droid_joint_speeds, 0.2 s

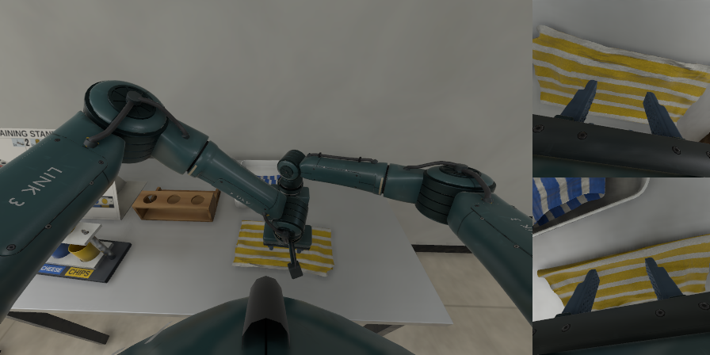R joints 73 18 -94 76 79 -78 -114, 490 -64 56, -5 1 -100, -12 -99 0, 65. L joints 98 -5 -129 97 -101 51 -80, 389 -53 59, 21 -3 -98, 12 99 0, 66. Torso joints 499. Base. Head 0 43. Camera 112 0 583, 73 0 -68, 0 -100 0

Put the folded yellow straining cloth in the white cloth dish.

[0.00, 0.00, 0.00, 0.00, 0.00, 0.00, 0.00, 0.41, 0.00, 0.00, 0.00, -0.01, 0.01, 0.01, -0.01, 0.40, 0.000, 0.000, 0.000, 0.00, 0.00, 0.00]
